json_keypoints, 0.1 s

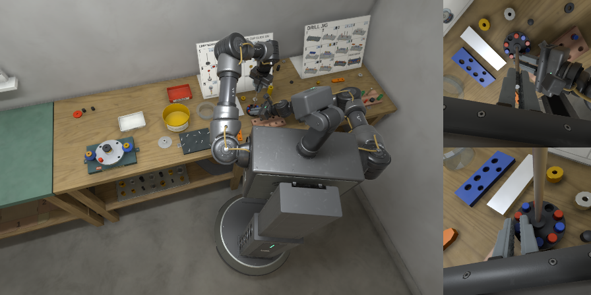R 549 110 38, 32 70 -64, 91 -42 0, 10. L 579 103 196, 0 0 -100, -56 -83 0, 7. Base. Camera -361 281 1244, 48 -1 -88, 7 -100 4
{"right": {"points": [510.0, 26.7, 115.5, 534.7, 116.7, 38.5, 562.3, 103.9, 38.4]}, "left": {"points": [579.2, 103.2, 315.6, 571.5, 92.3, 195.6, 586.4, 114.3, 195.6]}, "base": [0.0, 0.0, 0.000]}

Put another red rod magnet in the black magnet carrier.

{"right": {"points": [510.2, 27.0, 115.5, 528.1, 119.9, 38.3, 569.3, 100.8, 38.2]}, "left": {"points": [579.0, 103.1, 317.1, 573.2, 94.9, 197.1, 584.5, 111.6, 197.1]}}
